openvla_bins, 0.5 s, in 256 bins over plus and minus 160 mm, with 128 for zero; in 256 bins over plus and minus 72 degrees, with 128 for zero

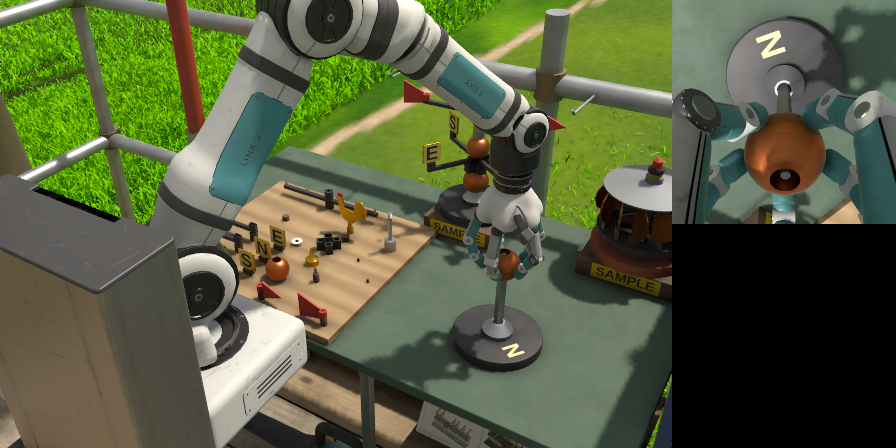R 282 65 1218, 4 84 54, -62 -40 68, 50, tips 0 -31 146, 31 -10 146, 20 27 146, -20 27 146, -31 -10 146. Base. Camera 901, -5 -84 -54

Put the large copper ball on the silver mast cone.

130 161 149 128 128 128 56 128 128 128 128 128 128 128 128 128 128 128 128 128 128 128 128 128 128
